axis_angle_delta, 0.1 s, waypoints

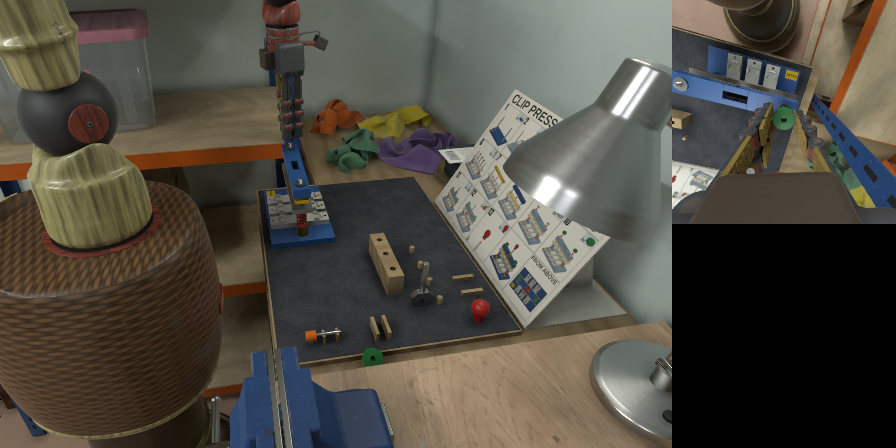R 359 276 153, 0 0 -100, -33 94 -1, 29. Camera 309 -720 551, 13 83 -55, 99 -15 0

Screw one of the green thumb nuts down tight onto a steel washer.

position: 0.1 0.1 -0.5; gripper: 2.0
